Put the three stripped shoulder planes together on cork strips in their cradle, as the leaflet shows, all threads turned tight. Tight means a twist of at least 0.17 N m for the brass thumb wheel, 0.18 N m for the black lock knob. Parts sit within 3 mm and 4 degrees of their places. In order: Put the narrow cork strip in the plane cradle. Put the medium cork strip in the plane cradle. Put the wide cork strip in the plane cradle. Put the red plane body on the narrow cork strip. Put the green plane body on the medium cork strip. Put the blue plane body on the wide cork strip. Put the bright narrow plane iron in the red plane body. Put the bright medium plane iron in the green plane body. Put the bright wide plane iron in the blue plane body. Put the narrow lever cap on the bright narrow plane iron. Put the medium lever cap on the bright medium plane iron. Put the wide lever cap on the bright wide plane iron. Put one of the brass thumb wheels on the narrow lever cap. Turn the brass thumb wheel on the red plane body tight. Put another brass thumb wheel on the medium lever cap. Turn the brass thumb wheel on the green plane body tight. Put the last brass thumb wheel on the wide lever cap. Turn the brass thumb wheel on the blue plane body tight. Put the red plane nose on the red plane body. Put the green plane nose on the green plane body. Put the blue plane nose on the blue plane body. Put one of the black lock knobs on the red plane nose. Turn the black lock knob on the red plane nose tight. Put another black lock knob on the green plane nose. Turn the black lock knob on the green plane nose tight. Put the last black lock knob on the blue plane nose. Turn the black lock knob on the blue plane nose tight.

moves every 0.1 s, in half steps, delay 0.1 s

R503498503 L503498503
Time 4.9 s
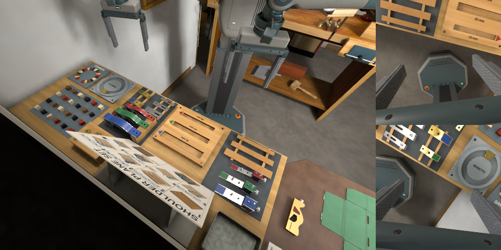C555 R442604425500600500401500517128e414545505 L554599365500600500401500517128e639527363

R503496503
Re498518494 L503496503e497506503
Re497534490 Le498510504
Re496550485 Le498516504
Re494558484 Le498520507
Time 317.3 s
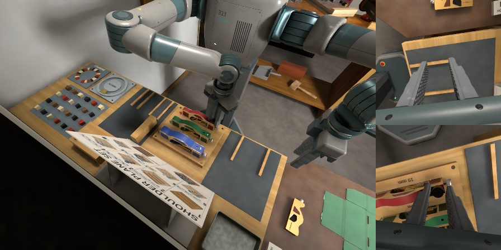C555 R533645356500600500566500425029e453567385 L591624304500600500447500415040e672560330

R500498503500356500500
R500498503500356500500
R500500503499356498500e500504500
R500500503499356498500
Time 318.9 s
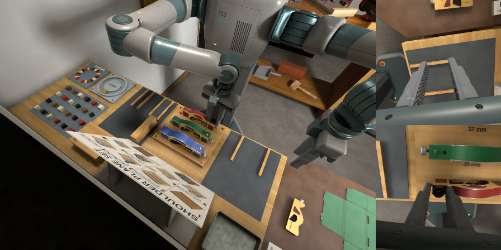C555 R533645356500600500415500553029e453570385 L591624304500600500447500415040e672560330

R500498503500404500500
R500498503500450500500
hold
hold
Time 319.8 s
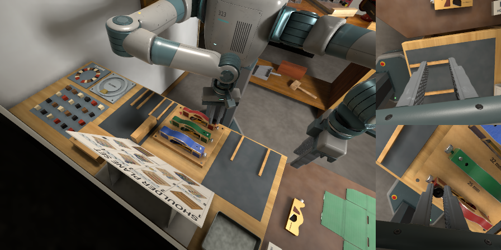C555 R533645356500600500400500503019e453570385 L590624304500600500447500415040e672560330

R500498503500508500500
R500498503500546500500
R500498503500592500500
R500498503500626500500
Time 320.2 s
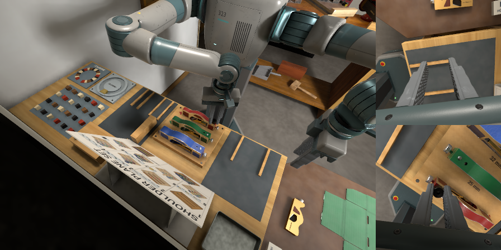C555 R533645356500600500400500510019e453570385 L591624304500600500447500415040e672560330

R500498503500638500500
R501498502500640500500e506494498
R501498502500640500500
R501498502500640500500
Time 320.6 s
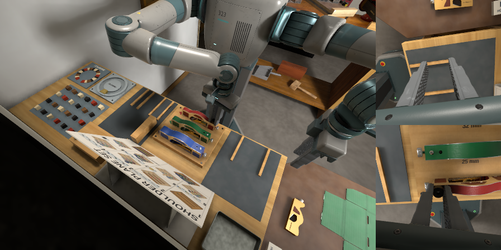C555 R532645356500600500436500576019e453570385 L591624304500600500447500415040e672561330

R501498502500640500500
R501498502500642500500
R501498502500642500500
R501498502500642500500
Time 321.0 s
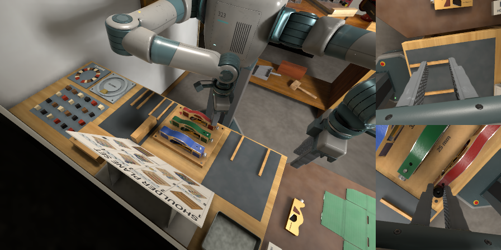C555 R532645356500600500513500599019e453569385 L590624304500600500447500415040e672561330

R501498502500640500500
R501498502500640500500
R501498502500642500500
R501498502500642500500
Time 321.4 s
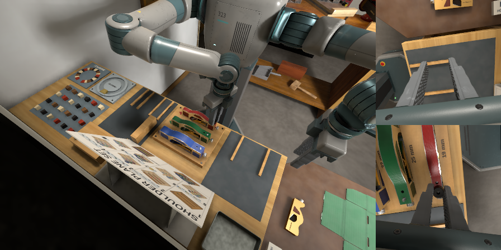C555 R532645356500600500583500556019e453569385 L590624304500600500447500415040e672561330

R501498502500642500500e502494499
R501498502500642500500
R501498502500636500500
R501500504500596500500
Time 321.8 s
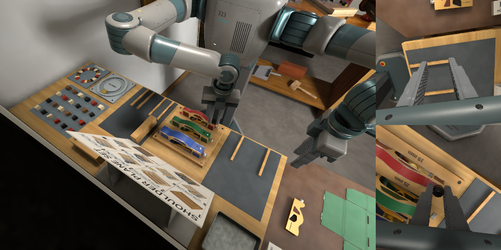C555 R532645356500600500597500476020e453568385 L591624304500600500447500415040e672560330

R503498503500550500500
hold
hold
hold
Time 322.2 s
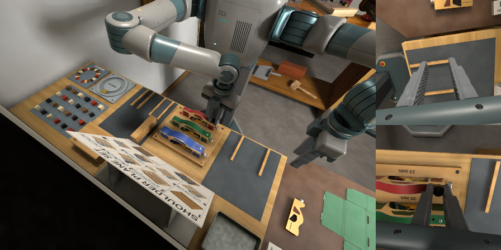C555 R532645356500600500579500439019e453568385 L590624304500600500447500415040e672560330

R503498503499542498500
R503498503499578498500
R503498503499576498500
R501498502500546500500
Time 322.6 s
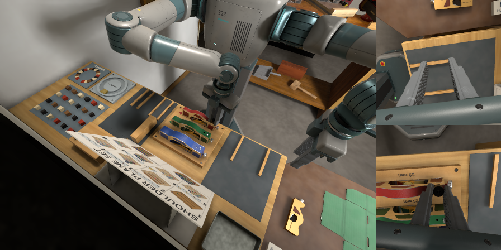C555 R532645356500600500566500425020e453568385 L590624304500600500447500415040e672560330

R501498502
hold
hold
R501498502499504498500
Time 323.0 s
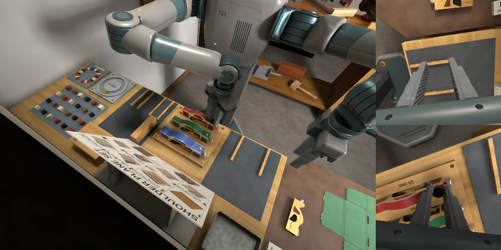C555 R533645356500600500550500413020e454568385 L591624304500600500447500415040e672560330

R501498502499508498500
R501498502499508498500
R501498502500506500500
R501498502500504500500
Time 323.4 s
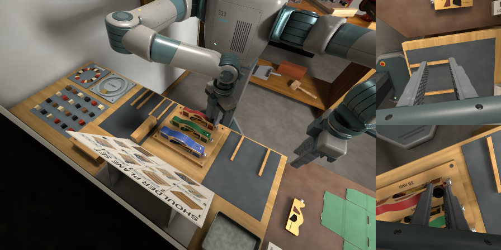C555 R533645356500600500547500412020e453568385 L591624304500600500447500415040e672560330

hold
hold
hold
R500498500499500498514
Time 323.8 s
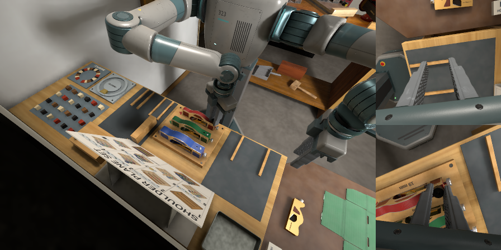C555 R533645356500600500545500411020e454568385 L591624304500600500447500415040e672560330

hold
hold
hold
R498492504
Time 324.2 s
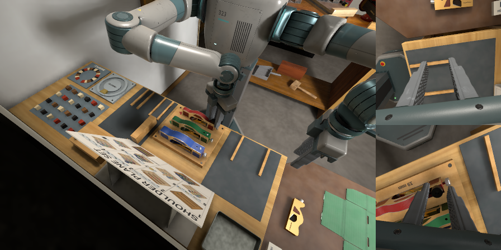C555 R533645355500600500545500411034e453568385 L591624304500600500447500415040e672560330

R498478504
R487464503500494500500
R465454506500482500500
R434456506500464500500
